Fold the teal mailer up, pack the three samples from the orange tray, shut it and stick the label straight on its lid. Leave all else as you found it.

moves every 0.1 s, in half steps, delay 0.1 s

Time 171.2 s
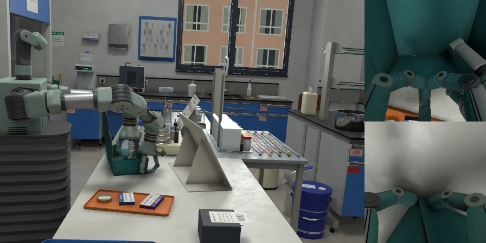C510 R462636654484598490409481463020t500478633i512506630m484508635e441545605 L445618649501599487567509574000t500506631i506497631m495496631e412558718

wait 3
Rt500512494i486493489m516486480 L493526502
Rt500510496i488494491m514486483
Rt500509496i489495492m512487484
Rt500508497i490496493m511487485
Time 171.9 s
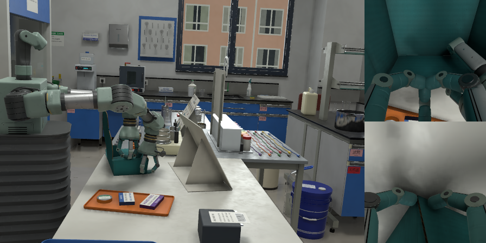C510 R462636654484598490409481463020t500478633i512506630m484508635e441545605 L446618649501599487567509574000t500506631i506497631m495496631e412558718

Ri491497494m510488486
Rt500507497i492497495m510489487
Ri492498495m509490487
Rm510494489
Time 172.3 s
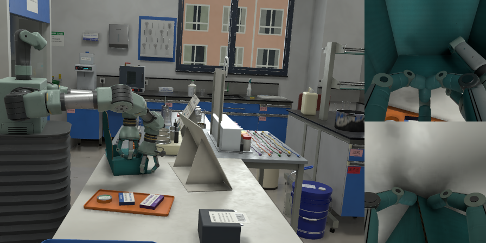C510 R462636654483598490409481463020t500478633i512506630m482504634e441545605 L446618649501599487567509574000t500506631i506497631m495496631e412558718

Rt500510496i490495493m511497492
Rt500509497i490495494
Rm510498493 L493530502
Ri490494493 L493534502
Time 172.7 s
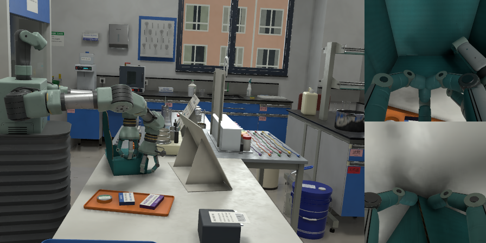C510 R462635654483598490409480464018t500479634i512506631m484502633e441545605 L445619649501599487567509574000t500506631i506497631m495496631e412558718

L493538502
Rt500508495 L494538503
L494538503
Ri490494492m511499492 L494540503t500486490i479511482m519512483
